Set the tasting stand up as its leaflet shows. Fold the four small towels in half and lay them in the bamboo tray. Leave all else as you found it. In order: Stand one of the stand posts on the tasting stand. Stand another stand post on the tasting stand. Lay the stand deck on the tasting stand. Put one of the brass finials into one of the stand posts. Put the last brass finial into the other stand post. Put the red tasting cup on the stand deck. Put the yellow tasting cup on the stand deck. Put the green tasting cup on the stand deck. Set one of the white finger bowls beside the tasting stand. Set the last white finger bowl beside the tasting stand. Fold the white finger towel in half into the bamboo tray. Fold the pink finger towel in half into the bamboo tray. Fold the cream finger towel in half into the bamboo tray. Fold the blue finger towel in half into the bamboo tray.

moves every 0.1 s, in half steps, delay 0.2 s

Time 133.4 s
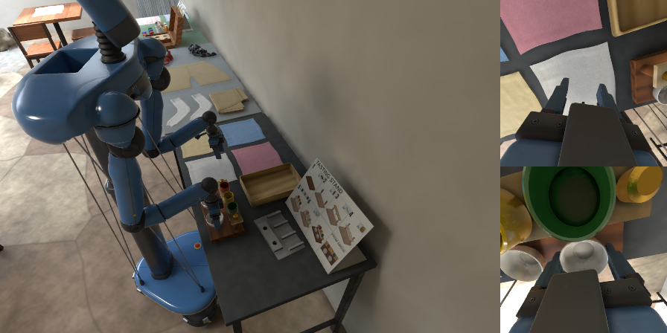C543 R447788465500600500530500405081e377734427 L447769562514599496487498401055e368732534

R500506500
R502508501
R502510501
R500510500
R500510500
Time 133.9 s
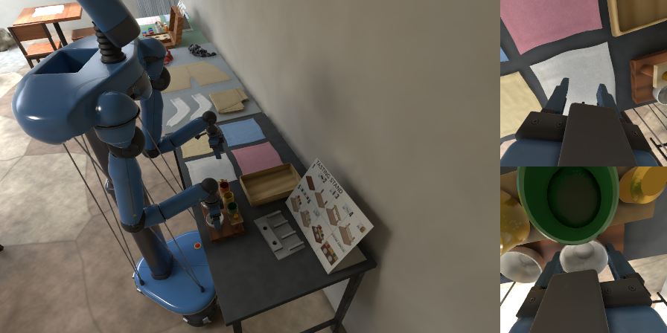C543 R447790465500600500530500405081e377734427 L447769562514599496487498401055e368732534

R500508500
R500504500
hold
R498506499
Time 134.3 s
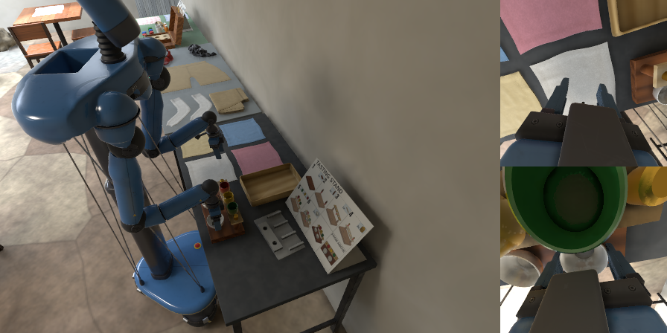C543 R447791465500600500530500405081e377734427 L447769562514599496487498401055e368732534

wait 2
R498504499
R498504499500500500510
R498502499500500500504
R498502499499500502513
hold
R500500500
hold
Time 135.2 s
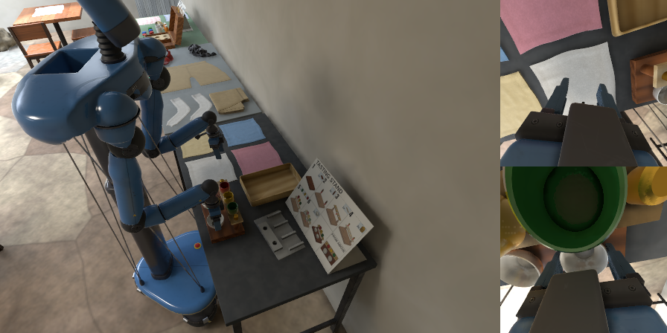C543 R447791465500600500530500405085e377734427 L447769562514599496487498401055e368732534

R500496500
R498486499
R500474500
R500458500
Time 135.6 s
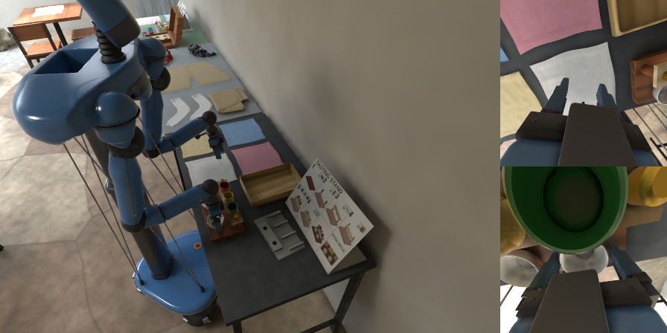C543 R447791465500600500530500405094e377734427 L447769562514599496487498401055e368732534

R500446500
R500440500
R500440500
R500450500
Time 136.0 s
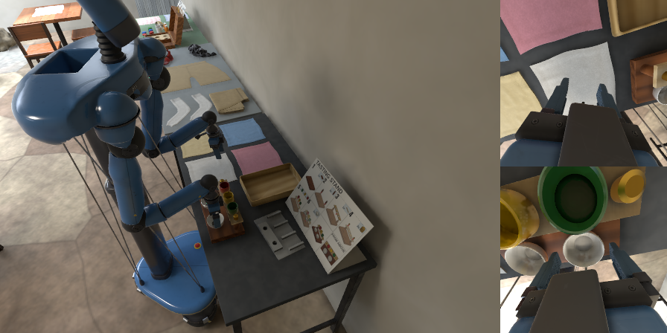C543 R447780465500600500530500405094e378735428 L447769562514599496487498401055e368732534

R500462500
R500478500
R500490500
hold
